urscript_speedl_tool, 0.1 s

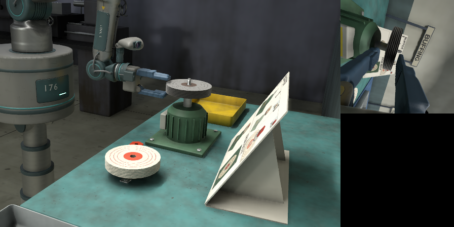R 1 286 1160, 94 3 -34, 3 -100 0, 43. Camera 489, 2 33 94, 100 -5 0

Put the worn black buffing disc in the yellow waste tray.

speedl(in_tool([-0.003, -0.029, 0.054, -0.06, 0.01, 0.02]), a=5)
rq_move(133)
